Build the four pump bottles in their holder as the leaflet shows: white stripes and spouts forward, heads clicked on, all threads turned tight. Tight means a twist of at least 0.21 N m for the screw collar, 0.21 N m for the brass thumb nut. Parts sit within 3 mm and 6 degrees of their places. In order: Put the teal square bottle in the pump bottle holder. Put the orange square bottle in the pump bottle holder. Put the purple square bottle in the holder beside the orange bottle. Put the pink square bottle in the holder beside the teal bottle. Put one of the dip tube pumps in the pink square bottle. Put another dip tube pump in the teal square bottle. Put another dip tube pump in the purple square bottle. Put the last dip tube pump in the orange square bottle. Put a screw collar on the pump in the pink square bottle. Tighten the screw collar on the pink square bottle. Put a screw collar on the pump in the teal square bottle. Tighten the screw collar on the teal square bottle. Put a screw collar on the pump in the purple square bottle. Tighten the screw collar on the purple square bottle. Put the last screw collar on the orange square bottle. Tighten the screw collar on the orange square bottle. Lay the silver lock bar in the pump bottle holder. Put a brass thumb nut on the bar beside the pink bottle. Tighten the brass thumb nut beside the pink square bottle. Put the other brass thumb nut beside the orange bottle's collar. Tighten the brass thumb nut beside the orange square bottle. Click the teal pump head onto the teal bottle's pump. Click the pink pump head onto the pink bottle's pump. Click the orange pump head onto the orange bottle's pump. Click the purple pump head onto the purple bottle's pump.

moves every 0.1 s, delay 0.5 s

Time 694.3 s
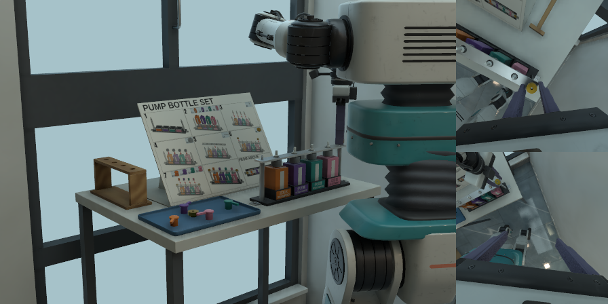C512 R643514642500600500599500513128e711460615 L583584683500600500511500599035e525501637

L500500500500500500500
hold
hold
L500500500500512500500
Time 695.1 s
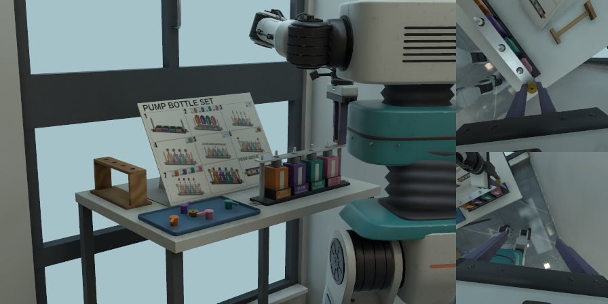C512 R643514642500600500599500513128e711460615 L583584683500600500481500598027e525500637

L500500500500556500500
L500500500500556500500
L500500500500557500500
L500500500500557500500
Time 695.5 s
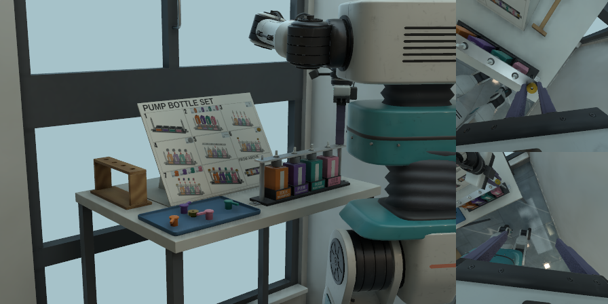C512 R643514642500600500599500513128e711460615 L583584683500600500527500596027e525501638

L500500500500556500500
L500500500500556500500
L500500500500557500500
L500500500500557500500
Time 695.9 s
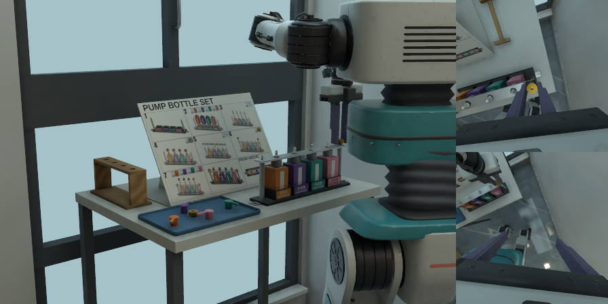C512 R643514642500600500599500513128e711460615 L583584683500600500590500543027e525502638

L500500500499556500500
L500500500499556500500
L500500500500557500500
L500500500500557500500
